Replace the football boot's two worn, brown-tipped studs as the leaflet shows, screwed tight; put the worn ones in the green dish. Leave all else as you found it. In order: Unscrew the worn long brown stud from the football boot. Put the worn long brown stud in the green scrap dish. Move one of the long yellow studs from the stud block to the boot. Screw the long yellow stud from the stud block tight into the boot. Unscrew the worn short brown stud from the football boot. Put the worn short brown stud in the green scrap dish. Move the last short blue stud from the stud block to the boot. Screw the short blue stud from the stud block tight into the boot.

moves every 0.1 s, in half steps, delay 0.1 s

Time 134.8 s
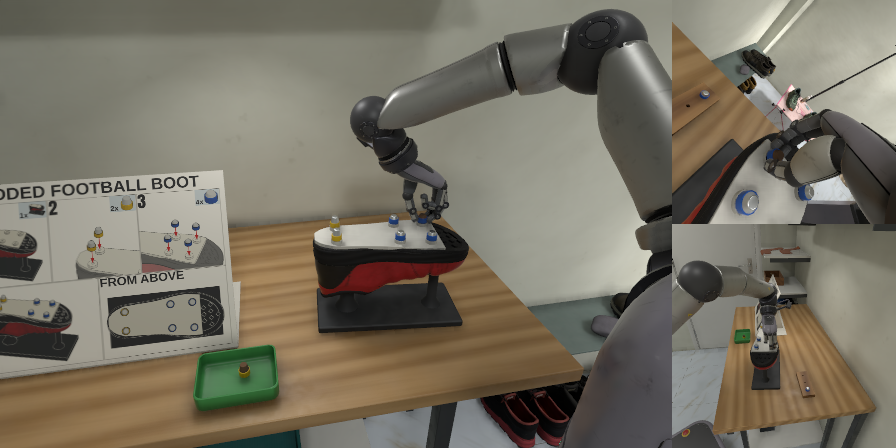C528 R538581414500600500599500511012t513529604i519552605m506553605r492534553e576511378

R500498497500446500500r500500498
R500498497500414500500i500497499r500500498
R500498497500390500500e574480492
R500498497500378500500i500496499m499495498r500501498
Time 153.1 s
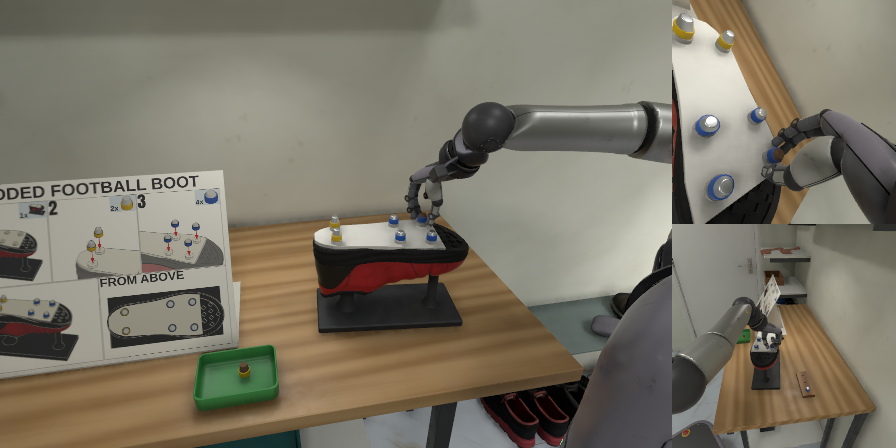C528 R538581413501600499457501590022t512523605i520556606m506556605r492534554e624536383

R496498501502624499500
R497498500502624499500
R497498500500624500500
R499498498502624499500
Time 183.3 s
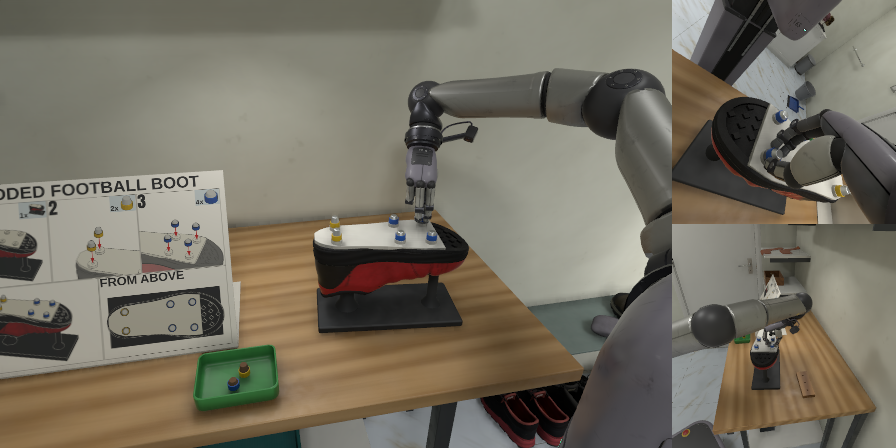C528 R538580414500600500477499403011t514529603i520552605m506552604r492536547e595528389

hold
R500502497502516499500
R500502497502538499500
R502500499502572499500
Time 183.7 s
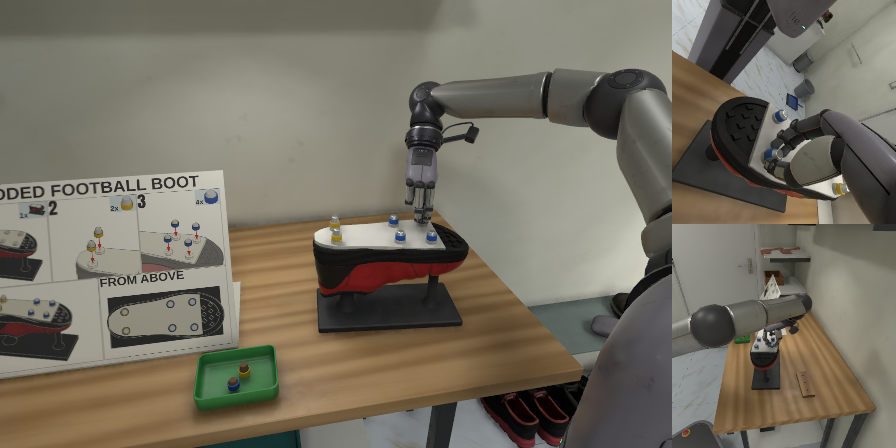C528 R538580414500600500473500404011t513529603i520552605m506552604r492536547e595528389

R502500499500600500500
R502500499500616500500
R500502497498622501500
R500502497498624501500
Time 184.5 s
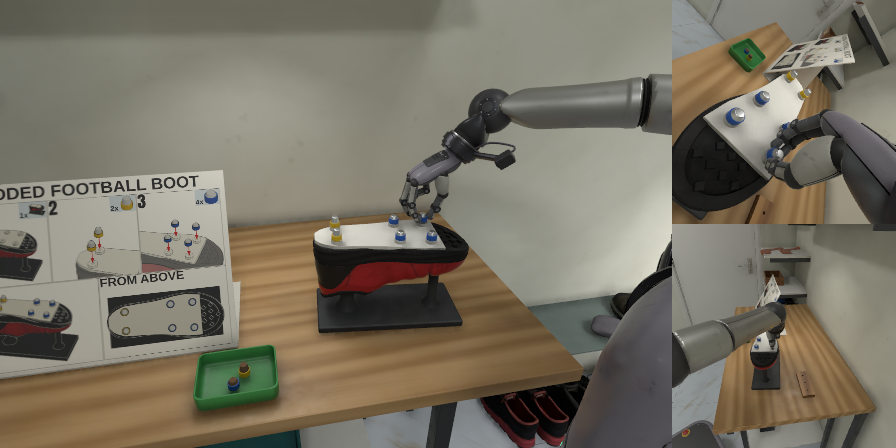C528 R539580413501600500400501500011t512529603i520552605m506553604r492536547e624528379

R499500498500582500500
R498500497502596499500t503510497e515550506
R498500497502610499500e498528511
R499500498501620502500e478502517
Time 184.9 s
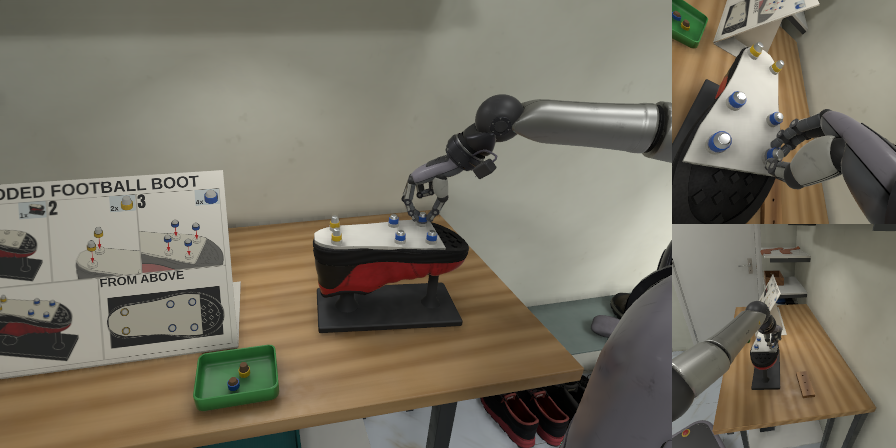C528 R539580413501600499418501557011t513529603i520552605m506553604r492536547e630540380

R499500498501624502500e453466520
R496500498501624502500
R496500498503624500500e409418518
R496500498502622499500
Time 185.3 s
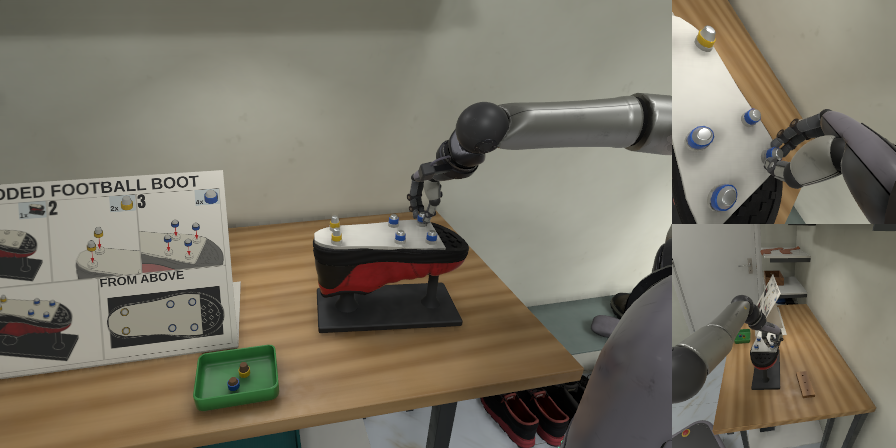C528 R538580413500600499471501596011t514529603i520552605m506552604r492536547e623535383

R497500500502622499500
R497500500502622499500
R497500500503624500500
R497502500500624500500e391464491
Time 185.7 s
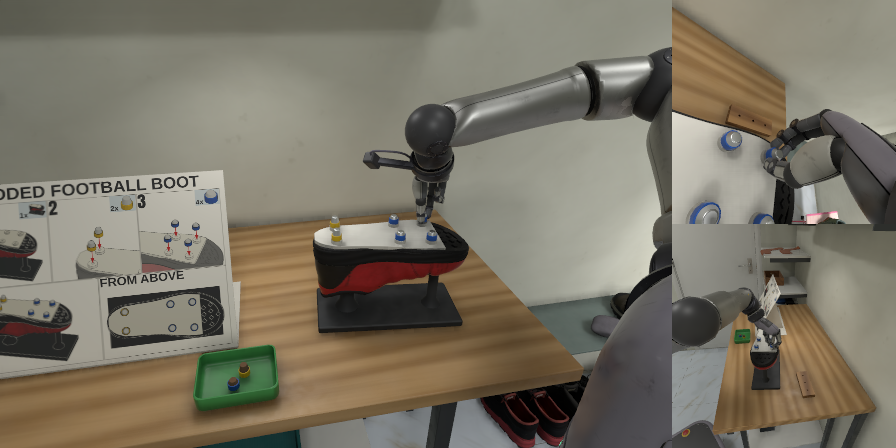C528 R538580413500600499545500590011t514529604i520552605m506552604r492536547e604521384

R497500500500622500500e389456475
R497498500500622500500e387450459
R497496500502602499500e402458455
R498492501503564500500e438472466
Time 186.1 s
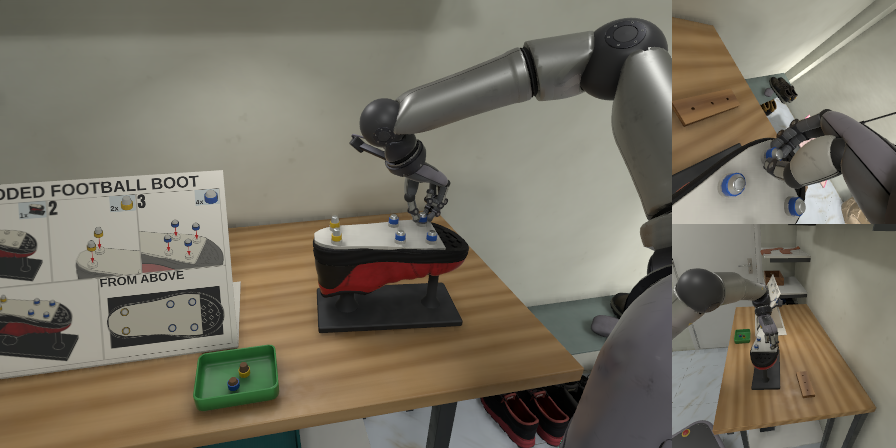C528 R538581413500600499594500534011t514529604i520552605m506552604r492536547e584513381

R500492500e470484480
hold
hold
hold
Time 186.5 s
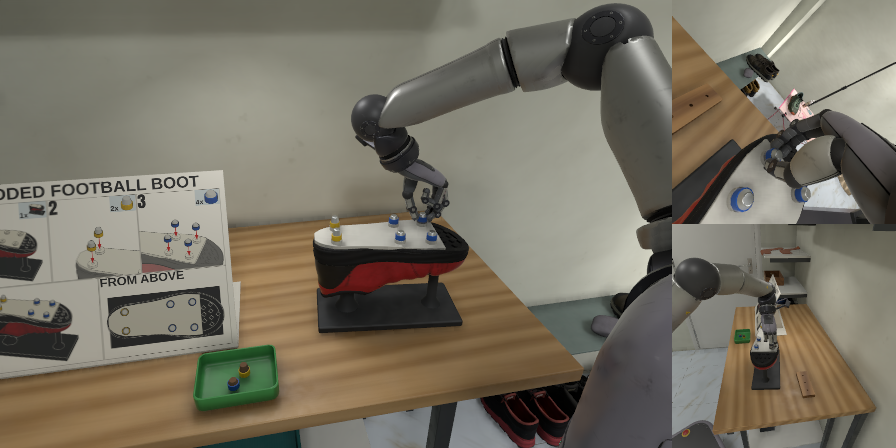C528 R538580413500600500599500516011t513529604i520552605m506552604r492536547e576509376

R500498497500500500500
hold
hold
Rt502512496m499495498
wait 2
R500498497
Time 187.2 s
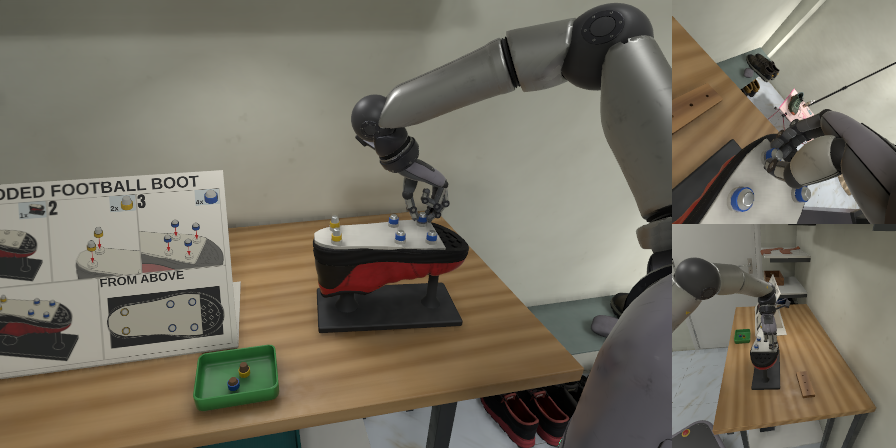C528 R538580413500600500599500516011t513529604i520552605m505552604r492536547e576509376

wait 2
R500496497500496500500t501506498i499497499m500497499
R499494498500490500500t499500500i500499500m500500501
R499494498500474500500t500499500i500502500m500502500
R499496498500454500500t500498500i500503500m500503500
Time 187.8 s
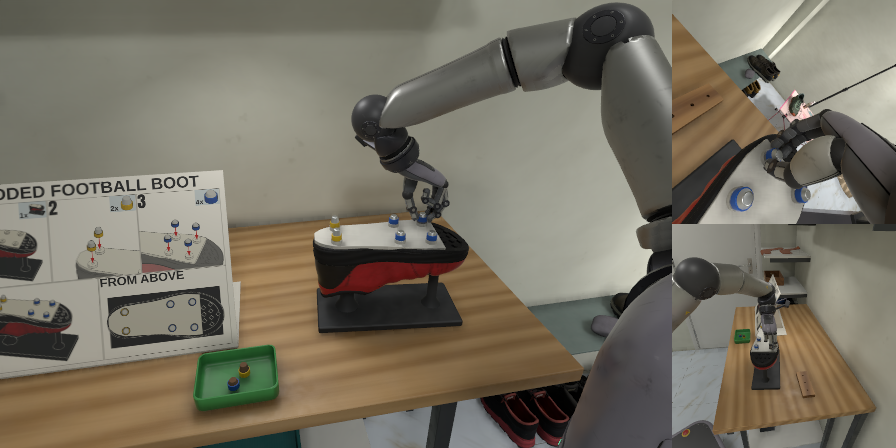C528 R538580413500600500598500518012t513528604i520552605m505552605r492536547e576509376

R500498497500426500500m500502499e544484492
R500498497500402500500i500501500
R500498497501386502500t500499500e586488496
R500498497501380502500
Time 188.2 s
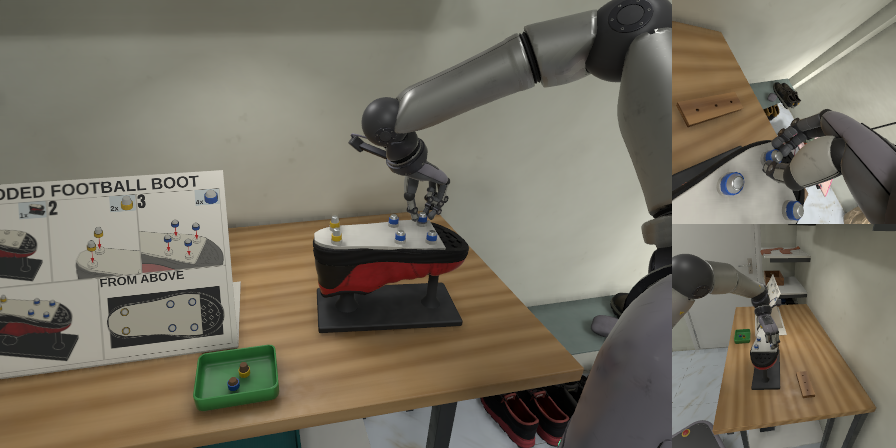C528 R538580413500600499583500555017t513526604i520555605m505555604r492536547e583506375

R500500497500380500500e610512503
R499500496500380500500
R501500494500380500500e623548508
R501500494500380500500e634590523
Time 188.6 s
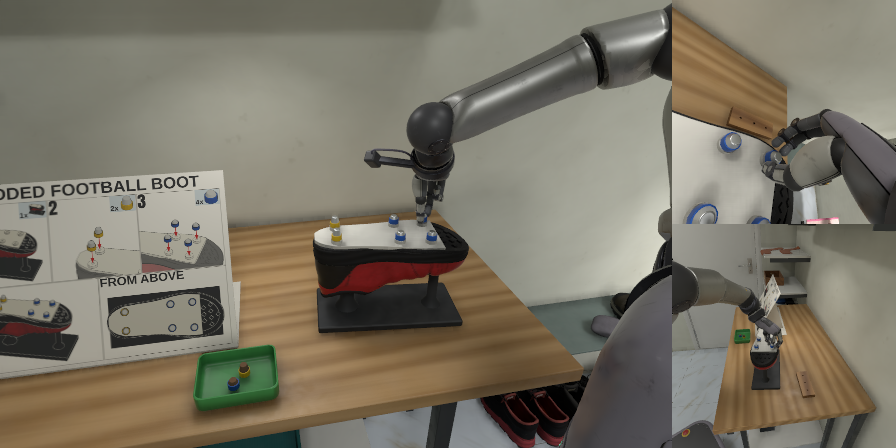C528 R538580413500600499524501597018t513525604i520555605m505555604r492536547e601507375

R499500496501380502500e633646538
R498500497501380502500t500499500m500501500r500499503e614680540
R500500500503380500500t500498500i500501500r500499504e577674527
R503500500502380499500m500501501r500498505e547634513
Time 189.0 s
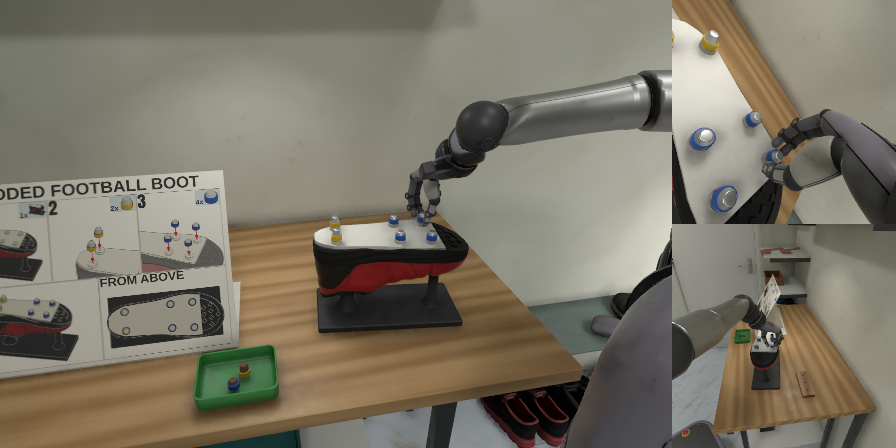C528 R538580412500600499444501583018t513524604i520555605m505555604r492535549e627537381

R504500502502380499500m501501501r500499504
R504500502501380502500t500499501r500499504
R501500502501380502500r500500503
R500500500501378502500
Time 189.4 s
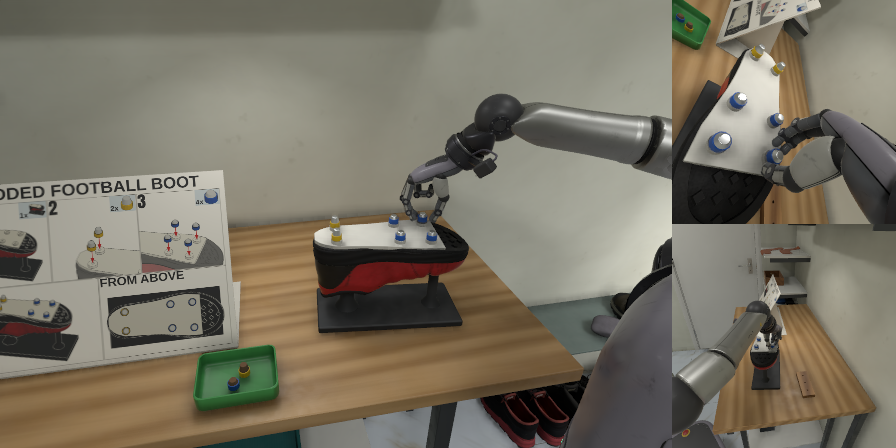C528 R539581413501600499403501523021t513523604i520556605m505556605r492534554e629545382

R497498500501378502500i500501501
R497498500500378503500
R497498500498378501500
R496498498498378501500
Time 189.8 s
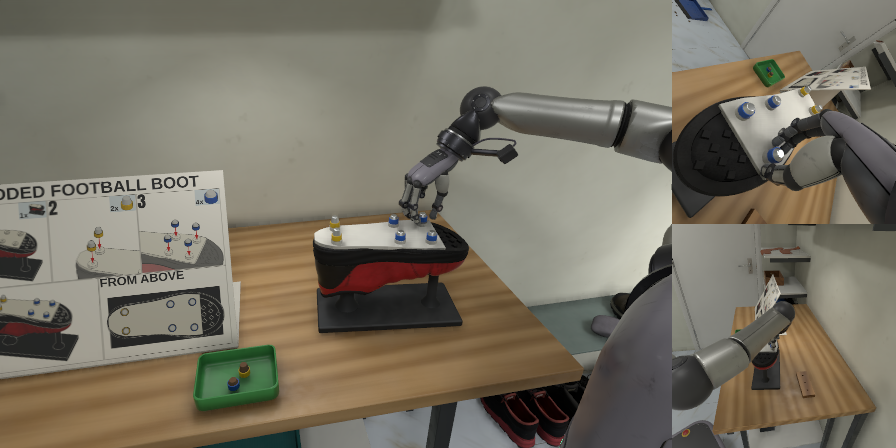C528 R539581413501600500409501460022t513522605i520557606m506556605r492534555e620539386

R496498498500378500500
R496500498501386502500
R498498497500420503500
R498498497498460501500
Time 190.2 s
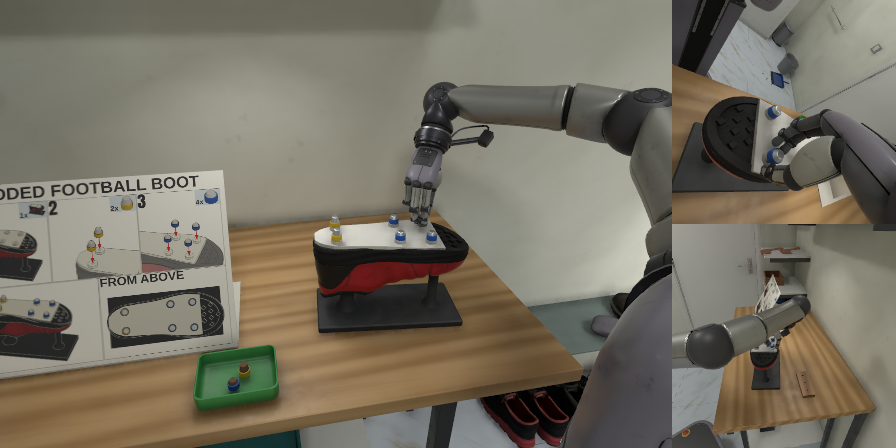C528 R538581414500600500460500408022t513522605i520557606m506556605r492534555e602534390

R500498497
hold
R500500497502500499500
hold
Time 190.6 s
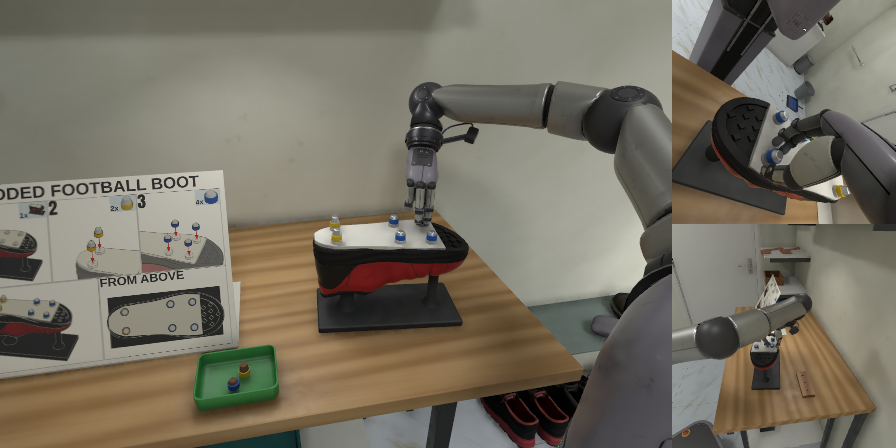C528 R538581413500600499477499403022t513522605i520557606m506556605r492534555e598534391

Rt500506500i500494500m500496500
Rm500495500
Rt500506500i500493500m500495500
Rt500502499i500498499m500499499
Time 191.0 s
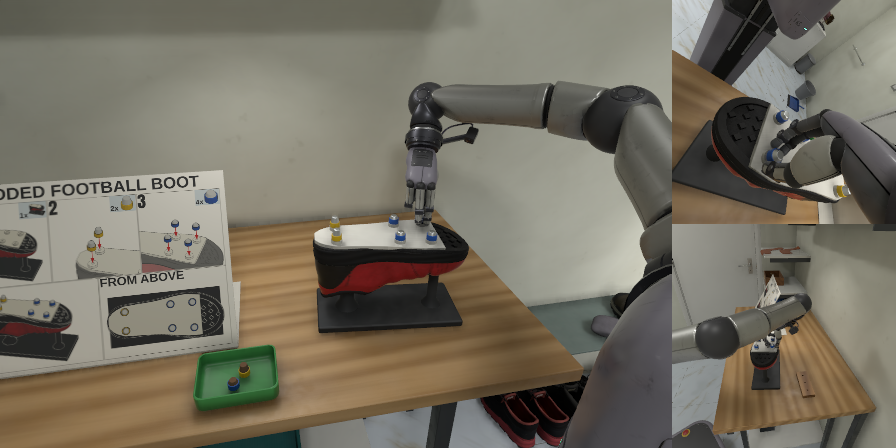C528 R538581413500600500477500403015t513526605i520553606m506553605r492534555e598533391

Rt500507497i499496498m500498498r500500499
Rt501513496i499494498m499495498r500500497
R500498497500504500500t501515495i499493498m499494498
R500496497500518500500r500500498
R500498497500538500500i498493497m500494497r500500498
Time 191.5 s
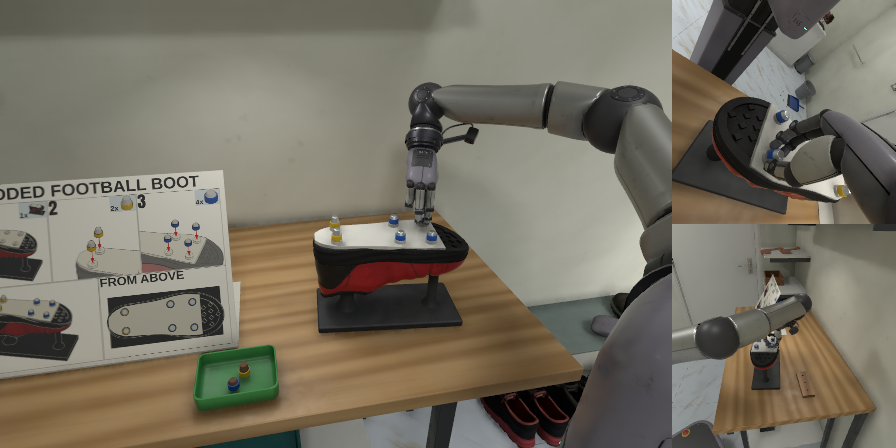C528 R538581414500600500475500403011t513528604i520550605m505552605r492534553e598533391

R500498497500570500500r500500498e563512491
R500498497500598500500r500500498
R500496497500614500500t502509497i499495499m500496499r500500498
R498496497501620502500t502510497m500495499r500500498
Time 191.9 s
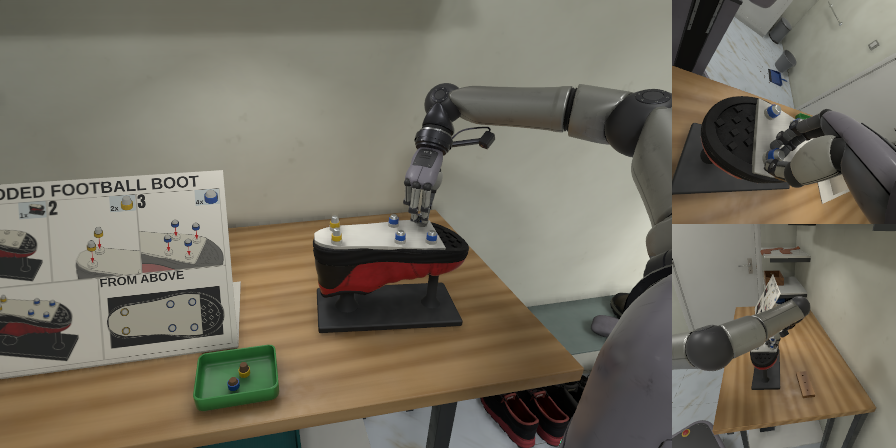C528 R539581413501600500443500418011t512529604i520551605m505552605r492534550e607535390

R498498497501622502500t502511497i499493498m500494498r500501498
R498498497501622502500t502512496i499492497m500493497e582548469
R498498497500622500500t502513496
R498498497498622501500r500501499
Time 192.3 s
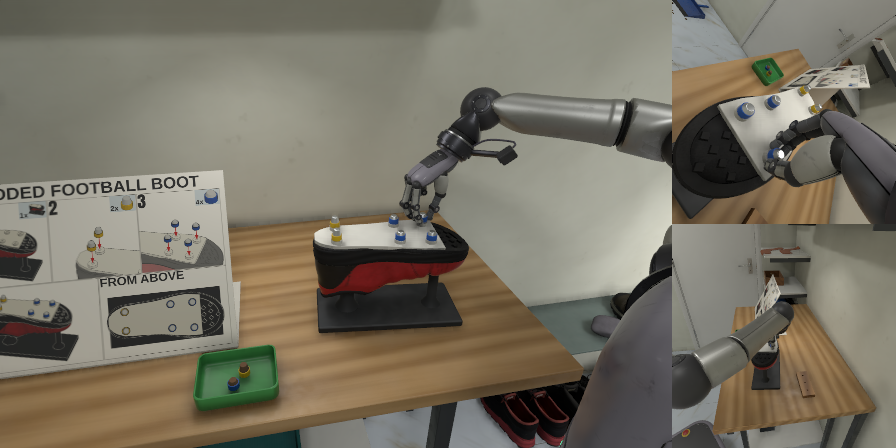C528 R539581413501600500402501479011t513529604i520551605m505552605r492535548e624540384

R496498498500622503500e524530489
R496498498501622502500
R497498500501624502500
R497498500501624502500
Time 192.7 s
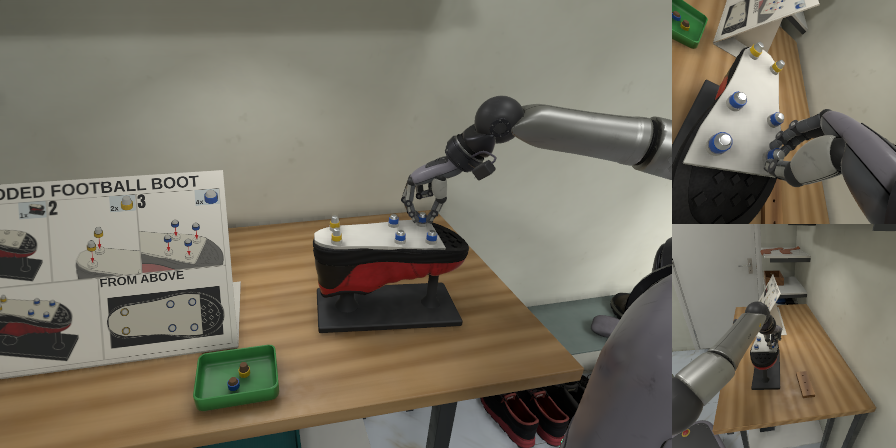C528 R538581413501600499414501551010t512529604i520550605m506552605r492536547e630546381

R497498500501624502500
R498498501500624500500
R498498501502622499500e400412512
R498498501502622499500
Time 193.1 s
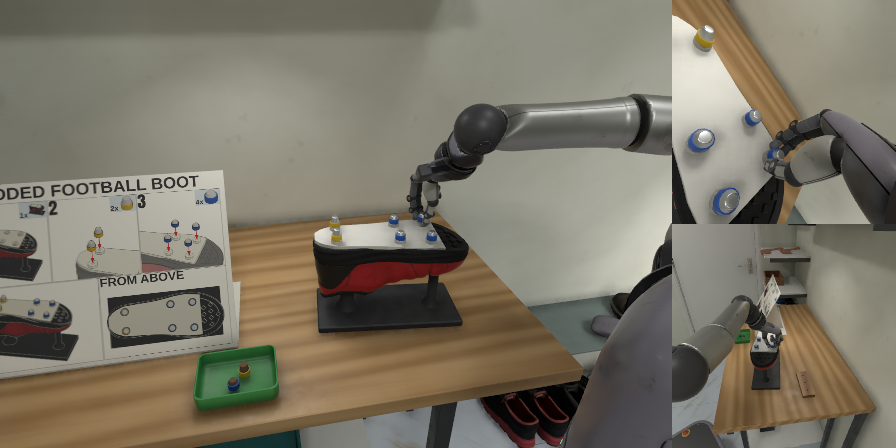C528 R538581413500600499482501598010t513528604i520550605m506552605r492536547e616529384

R498498501503622500500
R498498501503622500500
R500498500500622500500
R500498500500622500500e391456481
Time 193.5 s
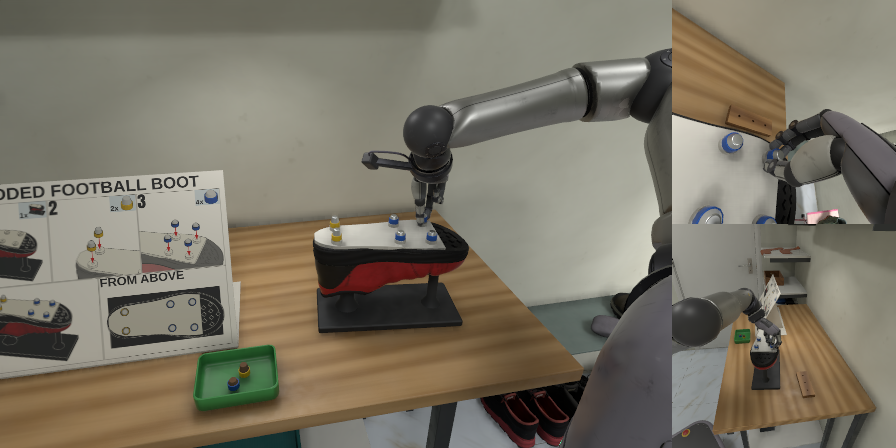C528 R538581413500600500546500589011t513528605i520550605m506552605r492536547e601521385

R500498500500624500500e388448463
R500498500502616499500e391450454
R499496498503582500500
hold
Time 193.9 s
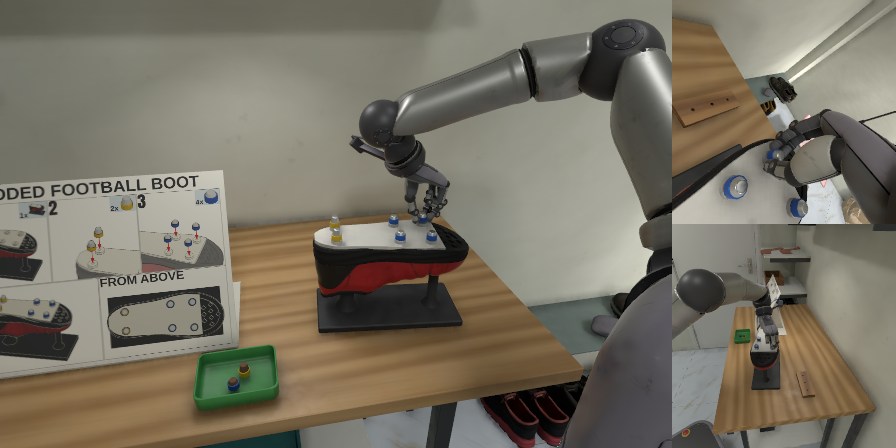C528 R538581413500600499594500534010t513528605i520550605m506552605r492536547e581512380

hold
Rt503510497i499496499m499495499
R500498497500500500500
Rt502508498i499497499m500496499
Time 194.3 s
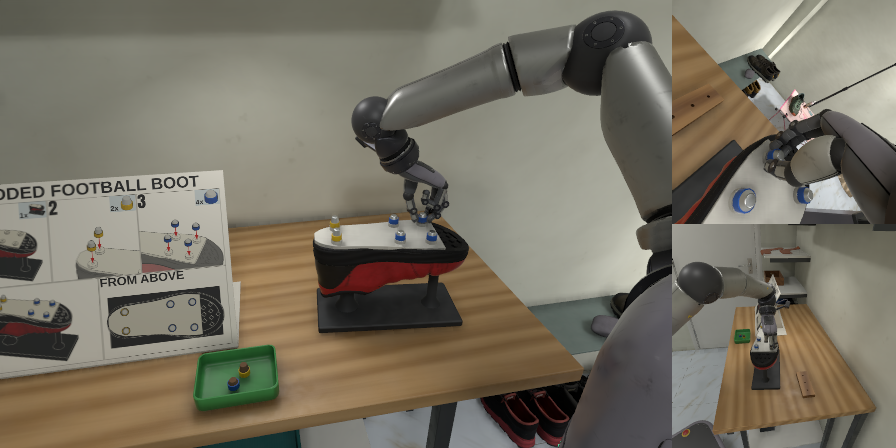C528 R538581413500600500599500517011t512528605i520550605m505552605r492536547e577511378

R500498497500496500500t500503499i500498499m501499499e497492492
R499498498500490500500t499499500i500500499m501501500e495486486
R499498498500474500500t499498500i500502500m500502500e498478481
R499498498500454500500t500497500i500503500m500503500
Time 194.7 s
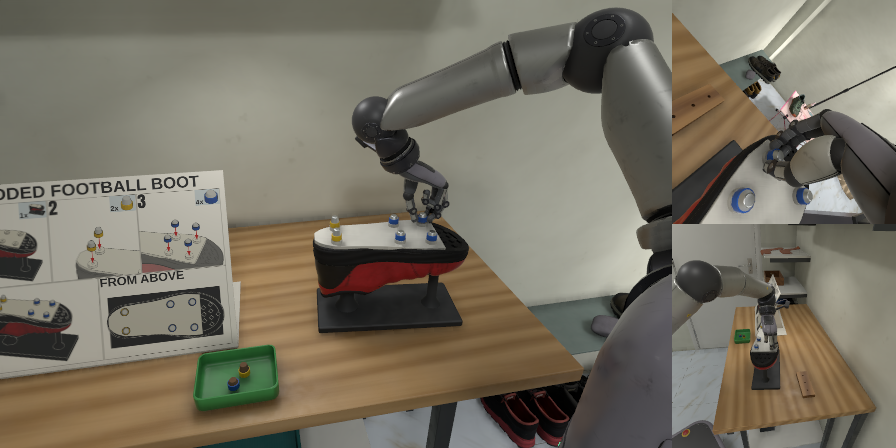C528 R538581413500600500598500519013t513527605i521551605m506553605r492536547e577510377

R500498497500422500500t500496499i500504500m500504499
R500498497500394500500t500497500e575486497
R501498494500376500500t500497500m500501500r500499503
R499496496500368500500t500499500i500502500r500499504e616508506
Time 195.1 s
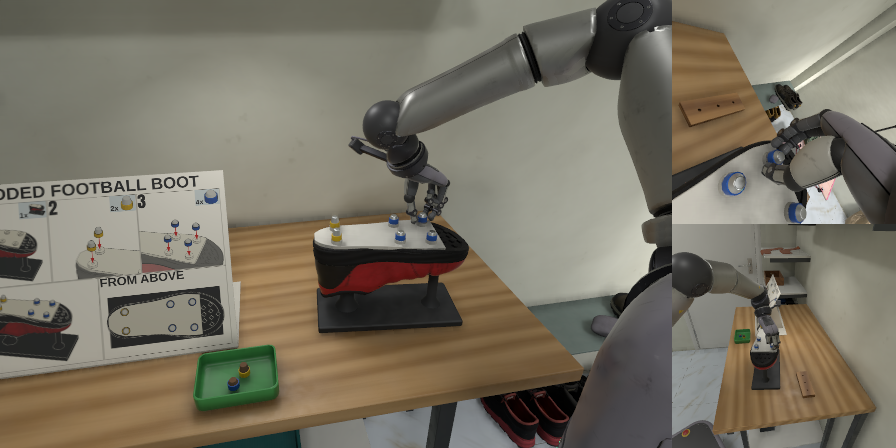C528 R538581414500600500582500557020t512523604i520555605m506557604r492536547e583506374

R499498496500368500500r500499505
R499498496500368500500r500499505
R499498496500368500500e642578517
R498498494500368500500e647636533
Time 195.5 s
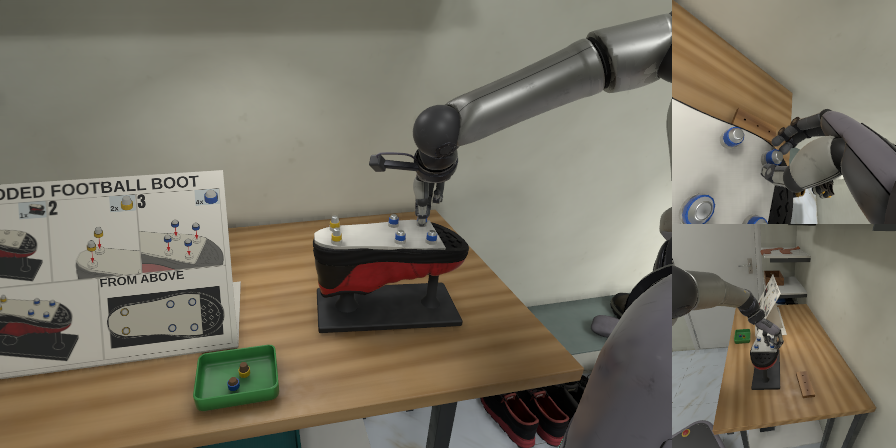C528 R538581413500600499514501599022t512522604i520557605m506557605r492534553e604509375

R499500496501368502500r500500501e633684538
R500500500501368502500e596686528
R503500500501370502500e555646514
R504500502503372500500
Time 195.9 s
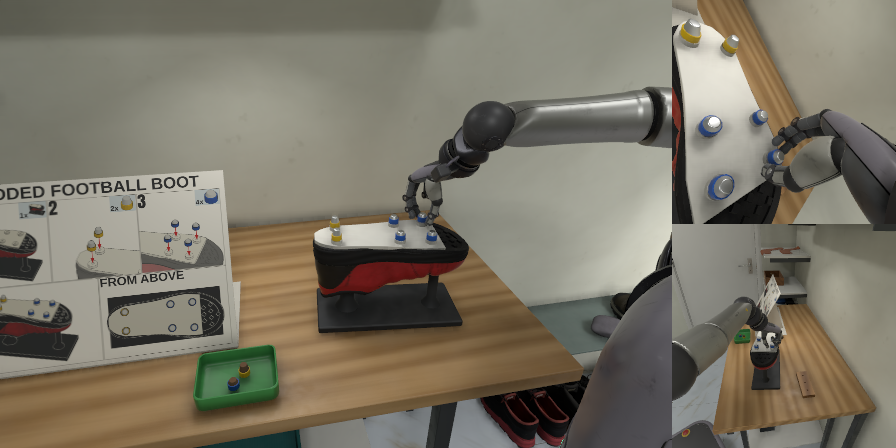C528 R538581413500600499437501578022t512522604i521557605m506557605r492534555e627536381

R503498500503374500500
R501498502501374502500
R498498501500372500500
R498498501501368502500
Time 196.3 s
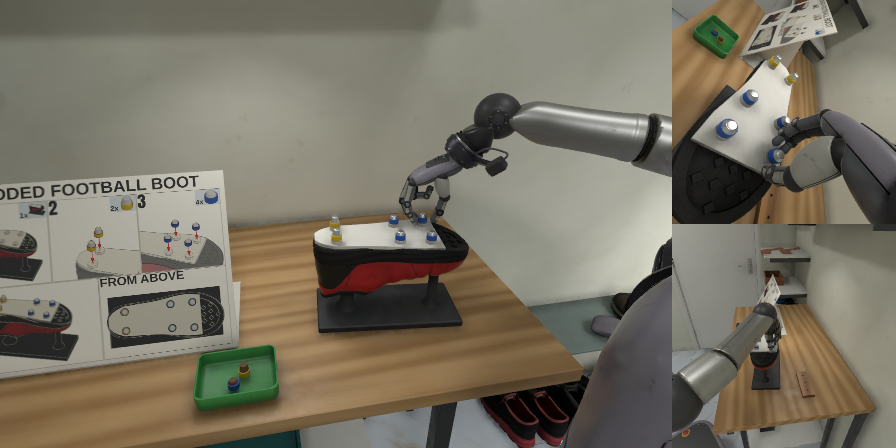C528 R539581413501600500401501511022t512522604i520557605m506557605r492534555e628544382

R497498500500366503500
R496498498500366503500
R496498498498366501500
R495498496498370501500e384488529
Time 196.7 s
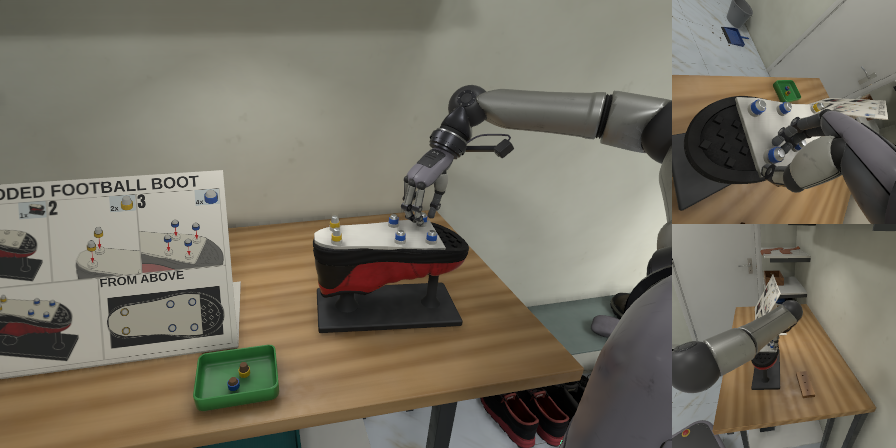C528 R539581414501600500423501436022t512522604i520557605m506557605r492534555e614536387

R495498496498404501500
R498498497498448501500
hold
hold
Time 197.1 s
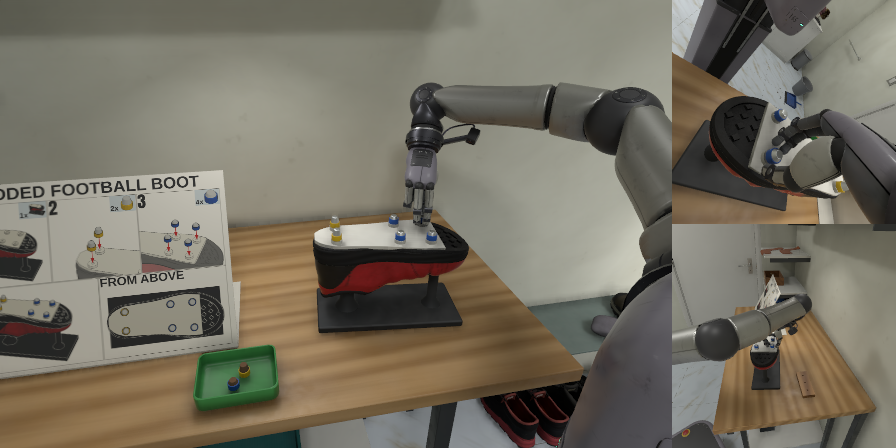C528 R538581413500600499475499403022t512522604i520557605m506557605r492534555e598534391

hold
R499498498502500499500t500502500i499499500m500498500
Rt500505500i499496500m500496500
Rm500496500
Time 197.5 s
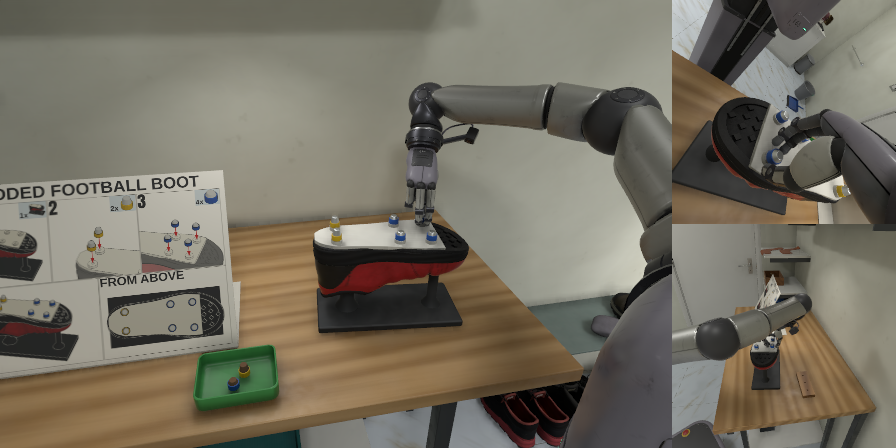C528 R538581413500600499477499403022t512523604i520556605m506556605r492534555e598534391

Rt500504500i500496500m500495500
Rt500504500i500496500m500495500
Rt500499500i500496500m500501500
Rt500503499i500500499m500498499
Rt501509497i500498499m499496498r500500499
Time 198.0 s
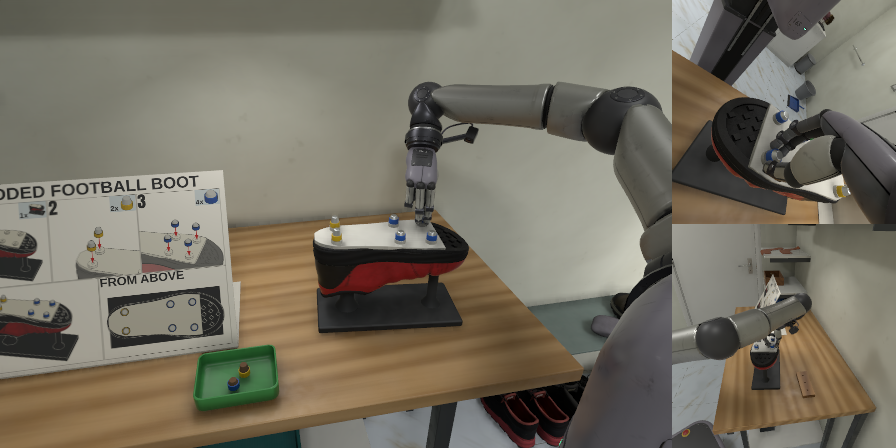C528 R538581413500600500477500403013t512527604i520552605m506552605r492534555e598534391

Rt501511497i499497499m499494498r500500497
R500500497500514500500
R500498497500532500500i499496499r500500498
R500498497500564500500r500500498
R500500497500594500500r500500498
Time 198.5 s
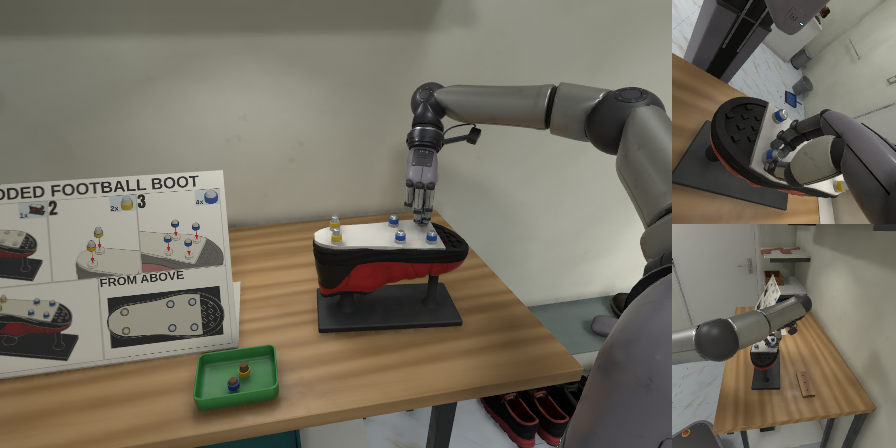C528 R538581414500600500469500405011t512528604i520552605m505552605r492534552e600534391

R500500497500614500500t501510497m500494498r500500498
R499500496500620500500i499495499r500500498
R499500496500622500500t502511496i499494498m500493497r500500498
R498500497501622502500t502512496m500492497r500501498e583542468
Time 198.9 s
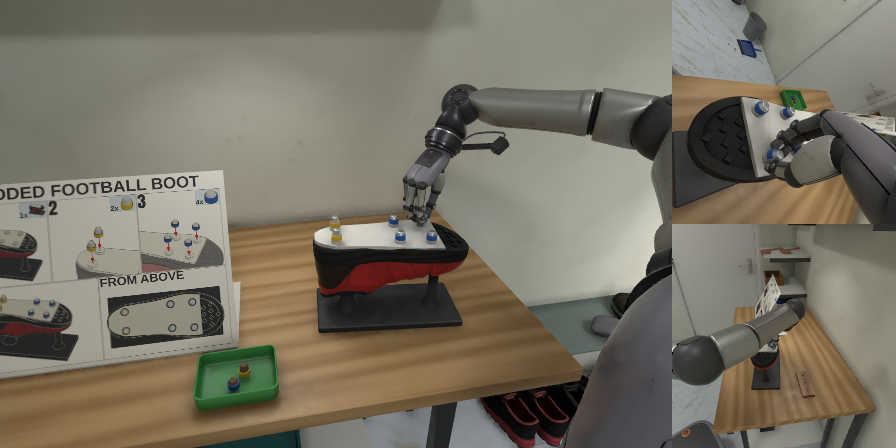C528 R538581413501600500419501441011t512529604i520552605m505552605r492534550e615536387

R498500497501622502500
R498498497501620502500e550552480
R498498497501622502500r499501499
R496498498501622502500e510518497
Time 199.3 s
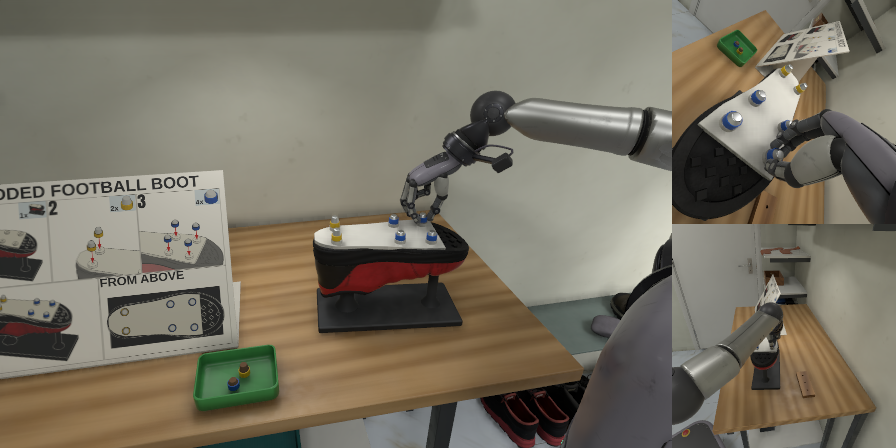C528 R538581413501600500401501512011t512529604i520551605m505552605r492535548e628543382

R496498498501624502500
R496498498501624502500
R497498500500624500500
R497498500500622500500
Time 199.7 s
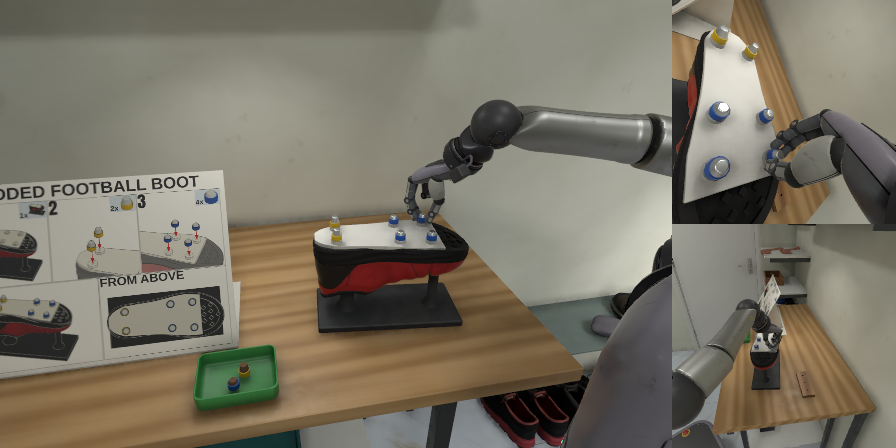C528 R538581413500600499443500583011t512529604i520551605m505552605r491536547e625539383

R497498500502622499500e404412514
R497500500502624499500
R498500501502624499500
R498498501502624499500
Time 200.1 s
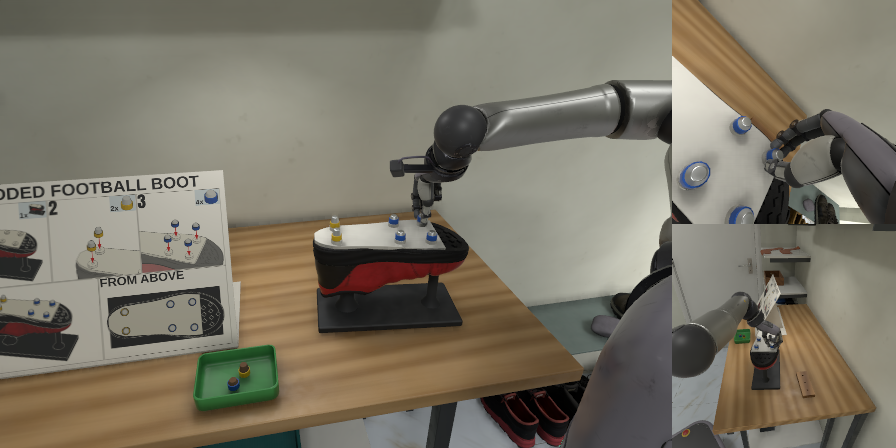C528 R538581413500600499506501600011t512528604i520551605m505551605r491536547e612527385

R498498501500622497500
R497500500499622498500e386450480
R499500498499622498500e385442463
R500498500502620499500e387442452
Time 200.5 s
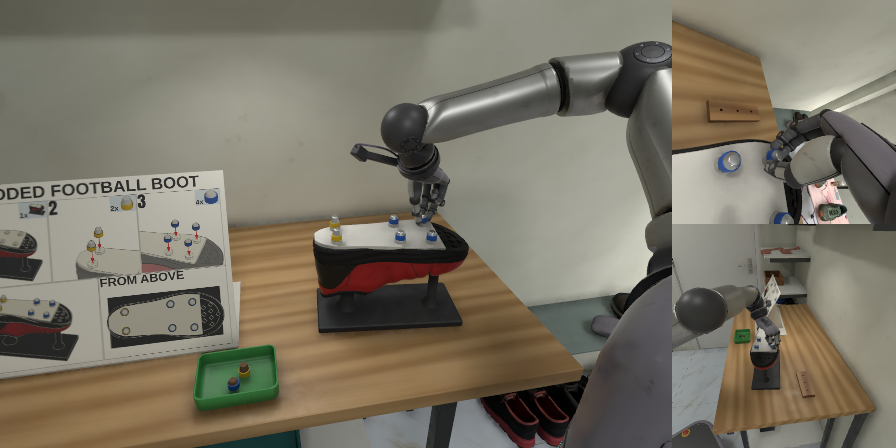C528 R538581413500600499573501569011t512528604i520550605m505551605r491536547e593518384

R499498498502588499500e417464462
R499498498503548500500
R499498498
hold
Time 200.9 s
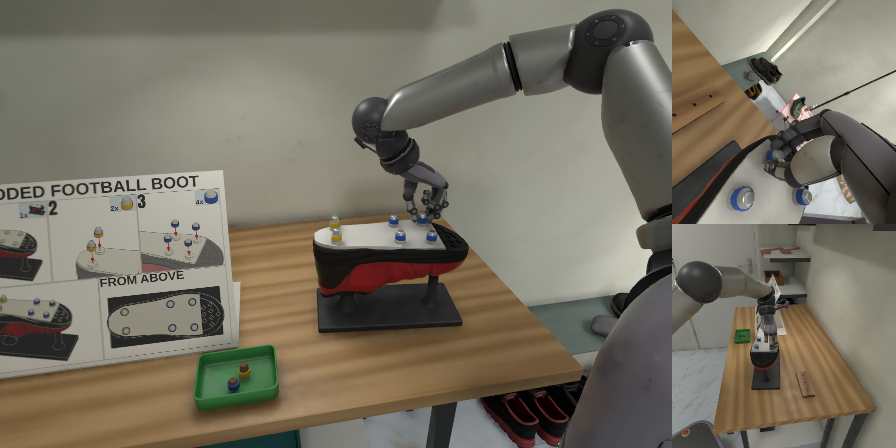C528 R538581413500600500598500518011t512528604i520551605m505551605r491536547e577511378

hold
R499498498500496500500t502511497i499496499m500494498
R499498498500488500500t501505499i500498500m500498499e497490490
R499498498500474500500t500499500i500501500m500501500e500480483
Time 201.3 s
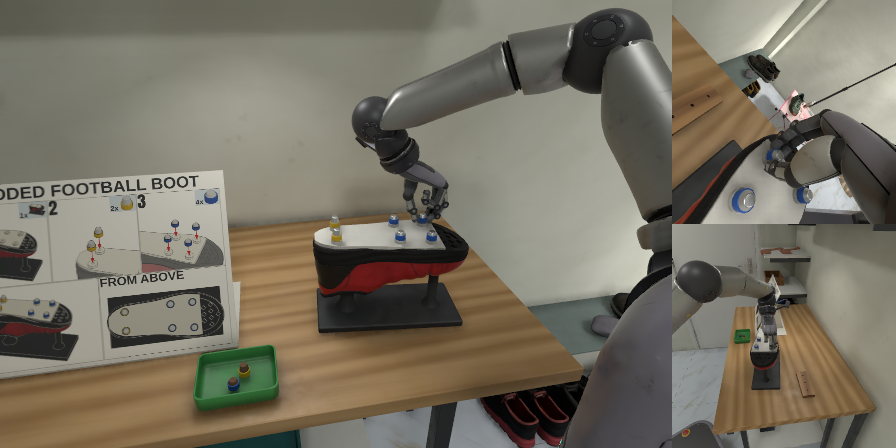C528 R538581413500600500599500517011t512528604i520551605m505551605r491536547e577511378

R499498498500454500500t500498500i500502500m500502500
R499498498500422500500t500497500i500503500m500503500
R500500497500394500500t500497500i500503500m500503500e574486495
R500498497500376500500i500501500
